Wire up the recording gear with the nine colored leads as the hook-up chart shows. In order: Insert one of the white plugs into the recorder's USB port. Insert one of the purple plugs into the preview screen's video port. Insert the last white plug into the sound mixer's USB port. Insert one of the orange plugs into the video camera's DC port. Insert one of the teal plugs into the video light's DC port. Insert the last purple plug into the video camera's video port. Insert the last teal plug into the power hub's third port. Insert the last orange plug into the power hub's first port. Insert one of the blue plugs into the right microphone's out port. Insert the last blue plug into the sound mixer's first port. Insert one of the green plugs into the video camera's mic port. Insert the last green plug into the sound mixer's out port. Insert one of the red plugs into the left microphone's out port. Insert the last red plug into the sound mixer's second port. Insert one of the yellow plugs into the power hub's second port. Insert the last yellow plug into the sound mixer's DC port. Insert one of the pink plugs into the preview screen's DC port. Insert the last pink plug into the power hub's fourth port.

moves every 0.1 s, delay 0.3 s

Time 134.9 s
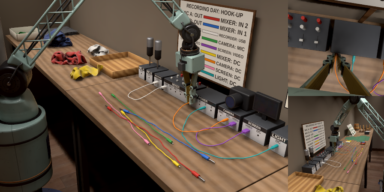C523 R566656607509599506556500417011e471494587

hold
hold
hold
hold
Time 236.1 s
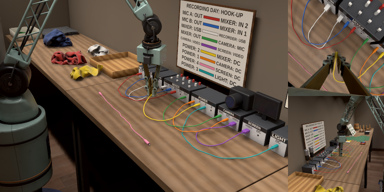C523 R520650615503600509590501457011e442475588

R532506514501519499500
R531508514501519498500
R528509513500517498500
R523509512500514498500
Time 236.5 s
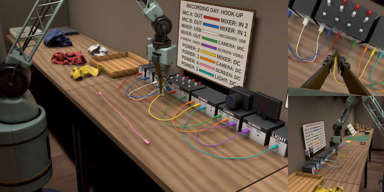C523 R533651620505600507574501433011e450480592

R517509510500508498500
R511507507501504498500
R506504504501501499500
R503501502
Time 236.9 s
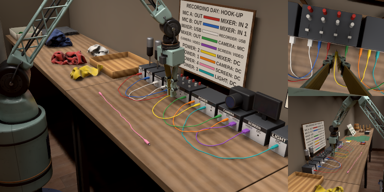C523 R544655625508600506557500418011e458486597

hold
hold
hold
R501500501
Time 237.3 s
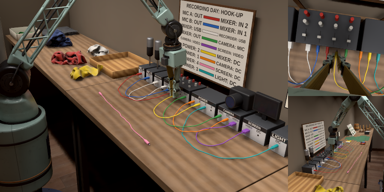C523 R547656627509599506556500417011e460488598

R502500502
R504500503499500500500
R504500503
R504500503
R504500503
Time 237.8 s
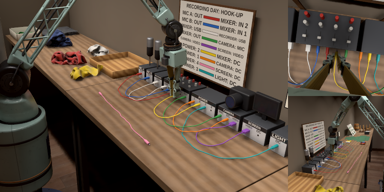C523 R548656628509599506556500417011e461488598

R505500503
R505500503501500499500
R506500504
R507500504501500498500
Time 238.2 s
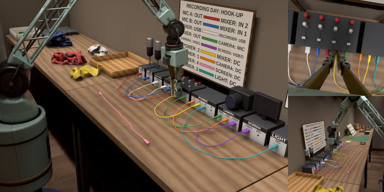C523 R549656629508600505556500417011e462489599

R507500505501500498500
R507500504
R508500505502500497500
hold
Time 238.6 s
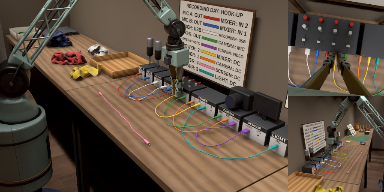C523 R550656629508599506556500417011e462490600

hold
R503500502500500499500
R500500500500500500500
R499500499
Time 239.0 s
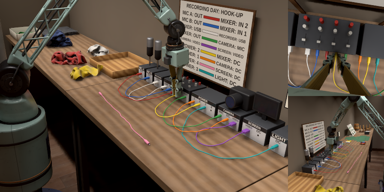C523 R550656630509599506556500417011e463490599

R499500499500500500500
hold
hold
R499500500500500500512
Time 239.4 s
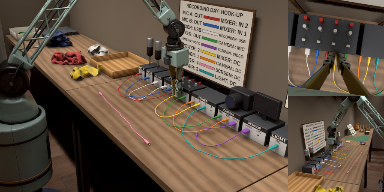C523 R550656629510599506556500417011e462489599

R500500500
hold
hold
hold
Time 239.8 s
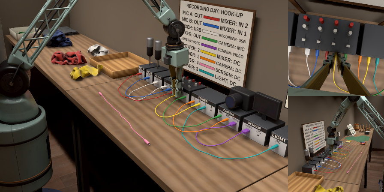C523 R550656629509599506556500417015e462490600

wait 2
R498493499
R495484496500501500500
R490473487500505500500
R487470477500510500500
R485478467500515501500
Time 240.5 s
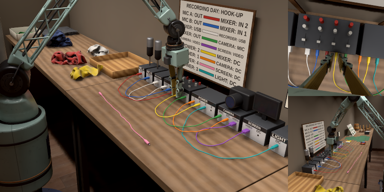C523 R550656629509599506556500417023e462489599

R485491460500518501500
R485501457499520501500
R485501456499521501500
R486502457499520501500
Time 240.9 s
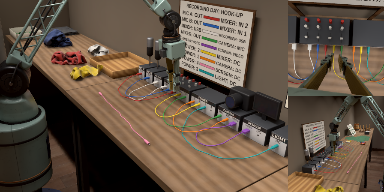C523 R545645621511599505545500411023e452481593

R486503456499520501500
R485501456499520501500
R486501456499520501500
R486502456498520501500
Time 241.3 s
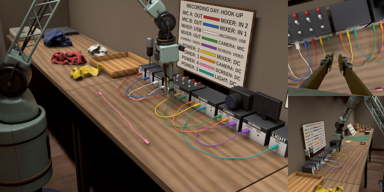C523 R539645603511599503517501401023e448478585

R486502456498521501500
R486502456498521501500
R485502456498520501500
R485502457498520501500
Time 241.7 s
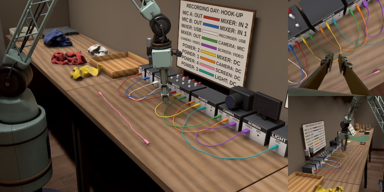C523 R533646585511599500489501401023e444475577

R485502456498520501500
R486502456499520501500
R486501456499520500500
R486501456498521501500
